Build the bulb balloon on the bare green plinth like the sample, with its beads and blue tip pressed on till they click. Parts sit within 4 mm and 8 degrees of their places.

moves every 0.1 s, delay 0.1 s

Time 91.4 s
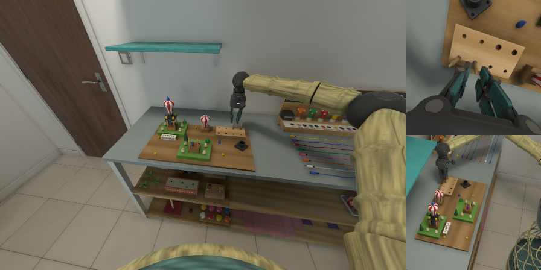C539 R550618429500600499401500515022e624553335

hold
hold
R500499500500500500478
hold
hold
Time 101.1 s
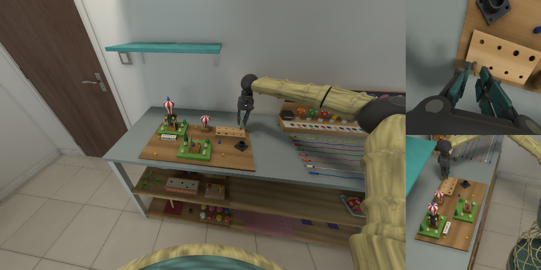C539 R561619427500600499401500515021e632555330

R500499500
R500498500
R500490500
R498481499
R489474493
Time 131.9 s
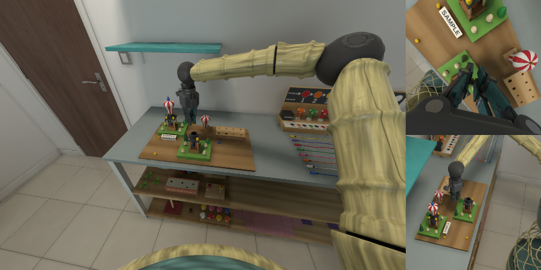C539 R485600397499600501585500553012e587520339

R497509482499496500500
R498509492
R499505497
hold
hold
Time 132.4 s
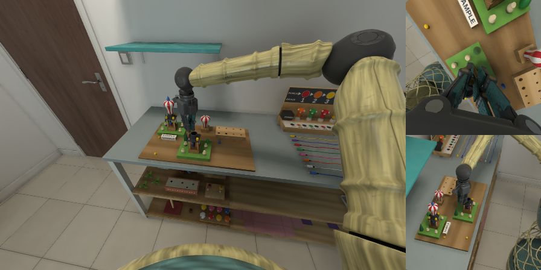C539 R483603388499600500581501559012e590520338

R500501500500499500500
R500502499
R500504499
R500505499
R500505500
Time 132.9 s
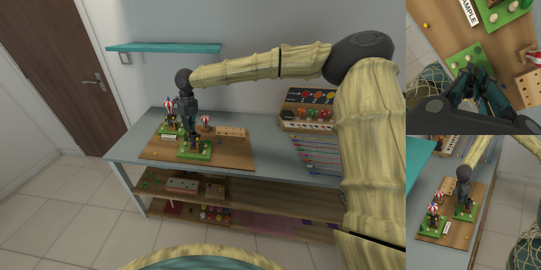C539 R484604388499600500580501560012e590520338

R500505500
R500505500
R500505500
R499504500
R499505500
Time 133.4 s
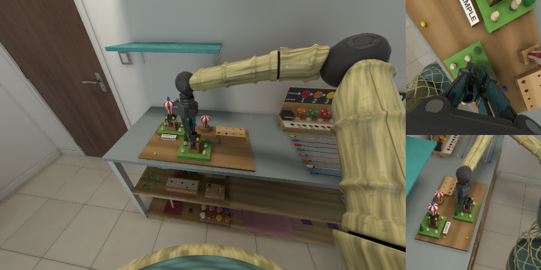C539 R484606388499600500580501560012e590521339

R500507500
R500509500
R500500501
hold
R500500500
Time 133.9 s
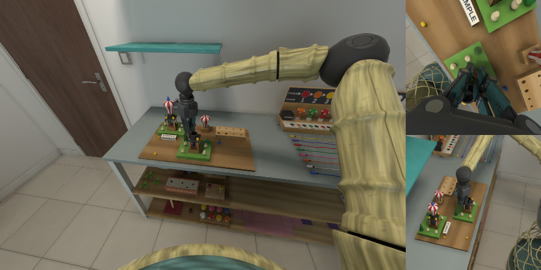C539 R483606388499600499580501559012e589521339

hold
hold
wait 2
R500502500
R500504500
R500505500
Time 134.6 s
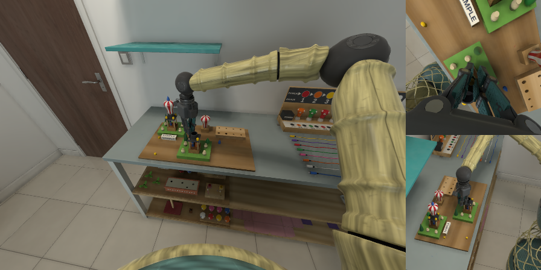C539 R484607388499600500580501560012e590521339

R500507500
R500509500
R500511500
R499512500
R499512500
R500512500
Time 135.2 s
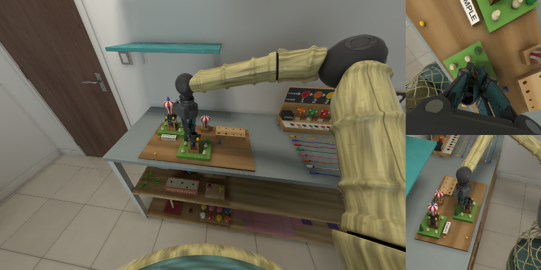C539 R483608388500600499580501559012e589522339

R500501501500500500500
hold
hold
R500501499
hold
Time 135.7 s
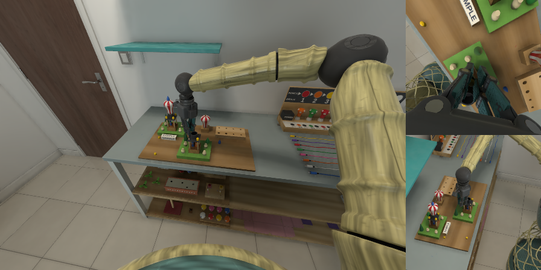C539 R483608388500600499580501559012e589522339

hold
R500500500
hold
hold
hold
R499500500500500500510
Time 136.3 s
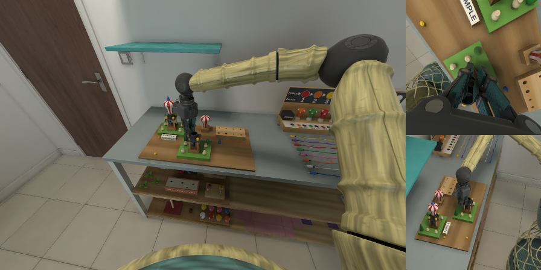C539 R483608388500600499580501559012e589522339

hold
hold
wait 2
R500498500
R501494500
R501490500501500501500
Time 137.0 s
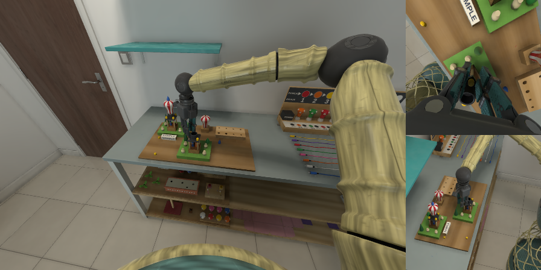C539 R483607388500600499580501560022e589522339

R500488499
R499491499
R499496501
hold
hold
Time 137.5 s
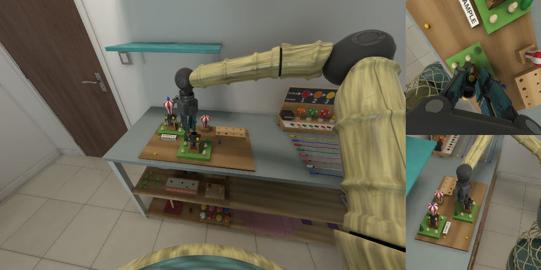C539 R483603388499600500580501560022e590520338

R500500499500500500478
hold
hold
hold
hold
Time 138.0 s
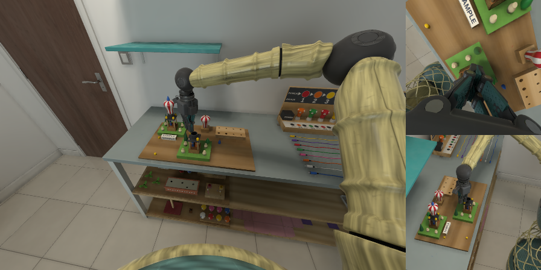C539 R484603388499600500580501560000e590520338

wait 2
R500502500
R500504500
R499505500
R499505500
R500505500
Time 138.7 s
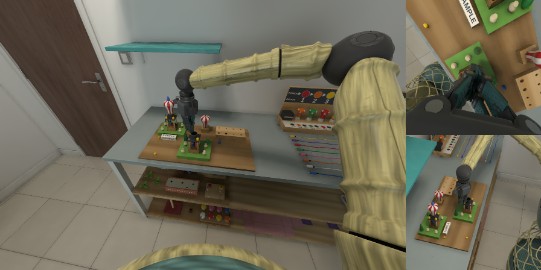C539 R483604388499600500580501560000e590520338

R500507500
R500509500
R500510500
R500512500
R500501501500500500500
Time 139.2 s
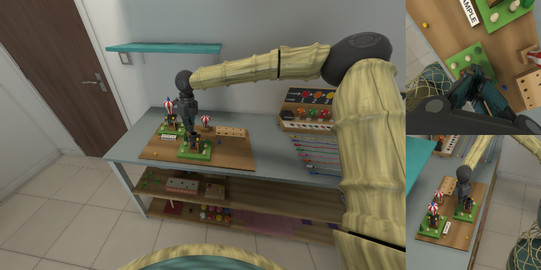C539 R483605388499600500580501559000e590521339

hold
hold
R500501499
hold
hold
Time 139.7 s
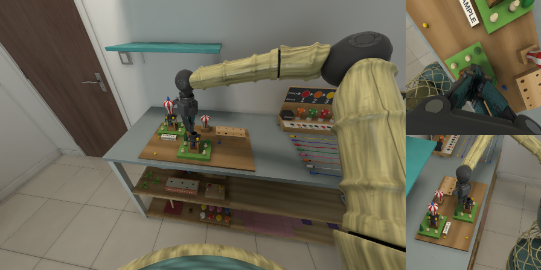C539 R483605388499600499580501559000e590521338

R499500500
R497495501500499500500
R492490503500497500500
R479492508500492500500
R466499513500486500519
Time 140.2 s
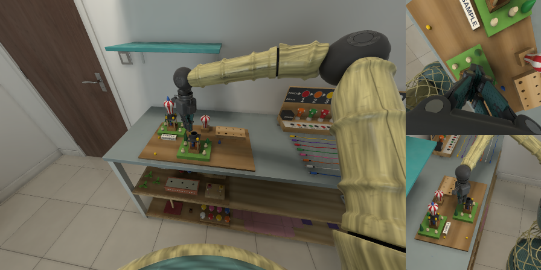C539 R481602389499600499578501562000e588520338

R459506516500483500500
R458509517501483500500
R459511516501483500500
R458513516501483500500
R458516517501482500500
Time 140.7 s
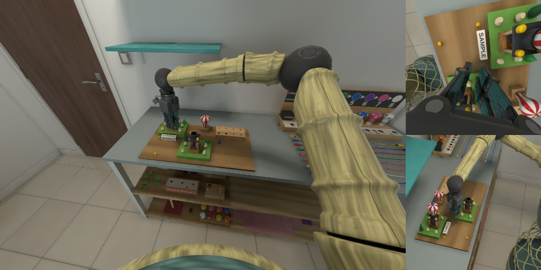C539 R459606398499600499555501584019e568528346

R458518517501482500500
R458520517501483500500
R459523516501483501500
R464528514501485501500
R471529512501488500500
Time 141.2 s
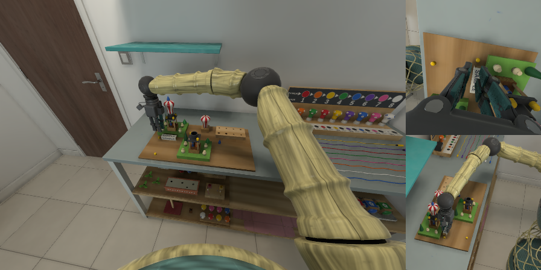C539 R437617407499600499525501597019e544541352

R481526508501492500500
R491522504501496501500
R498514502
R500505501
R500501500
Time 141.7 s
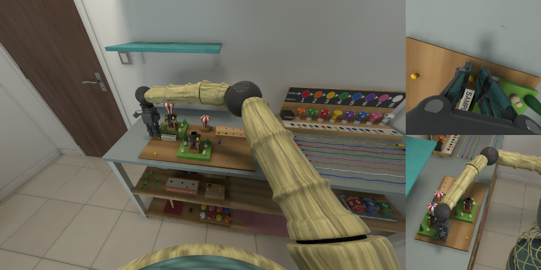C539 R429629410499600499515501599019e533552353

hold
R501500500
hold
R500501500
R500504500
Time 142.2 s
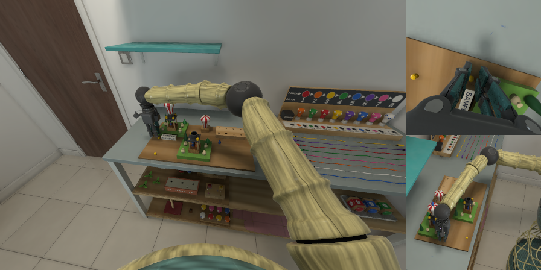C539 R429629410499600500515501599019e534552353

R500508500500500499500
R500510500
R500509500
R500506500
R500505500
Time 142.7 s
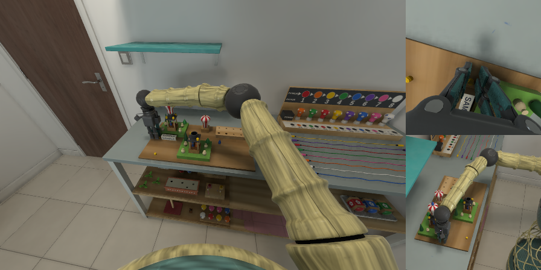C539 R430633410500600499515501599019e533554354

hold
hold
R500499499500500500481
hold
hold
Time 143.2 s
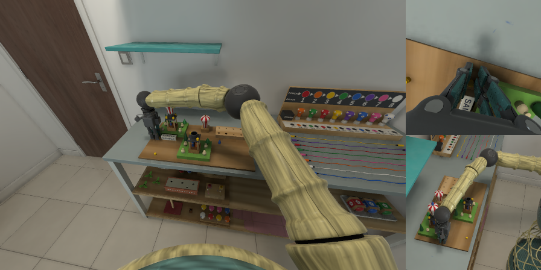C539 R429634410500600499515501599013e533554354

hold
R500499500
R500493500
R501485499500499500500
R508474494500496500500
R516467488500493500500
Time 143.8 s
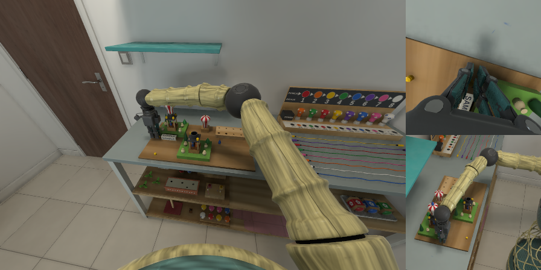C539 R430631410500600500515501599012e534553353

R524467483500491500500
R528470479499488500500
R531474477499486500500
R534477475499485500500
R535479474499485500500
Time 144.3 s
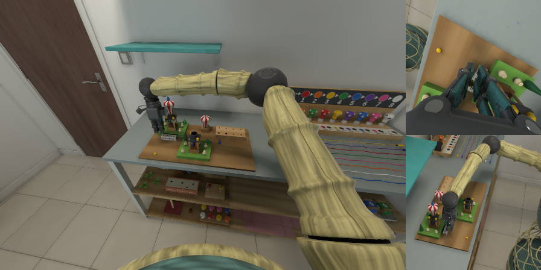C539 R442615400499600500495500600012e551541352

R536481474499485499500
R536483474499484499500
R536485473499484499500
R537487472499484499500
R536488473499484500500
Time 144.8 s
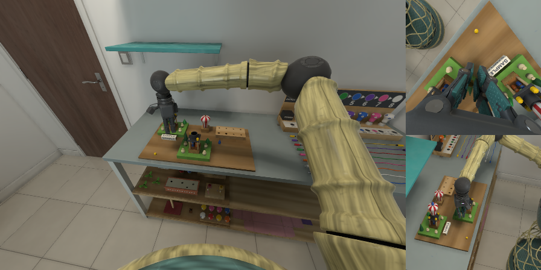C539 R462605386499600500466499594012e575533348

R534491475499484500500
R531495477499486499500
R523502483499490499500
R514507489499494499500
R506508495499497499500
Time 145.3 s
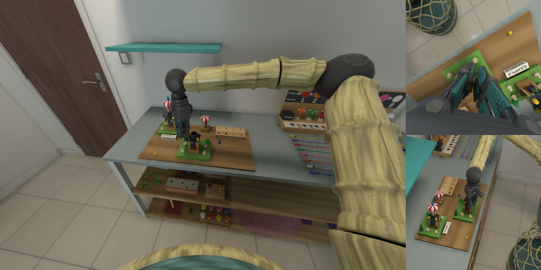C539 R478601373499600500443499582012e594532342

R502505499
hold
hold
hold
R500502500
R500504499
